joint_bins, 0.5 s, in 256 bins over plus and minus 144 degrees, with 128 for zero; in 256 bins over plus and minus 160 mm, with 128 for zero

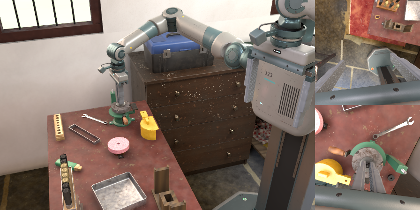R joints 18 99 -32 100 -84 75 -164, 412 -671 126, 0 0 -100, -19 -98 0, 11. L joints 149 33 -117 93 -42 98 -129, 501 202 546, 0 0 -100, 0 -100 0, 128. Torso joints 662. Base. Camera 1123 571 972, -51 -68 -52, -79 61 -1

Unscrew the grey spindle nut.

127 128 129 128 128 128 148 42 128 128 128 128 128 128 128 255 128 128 128 128
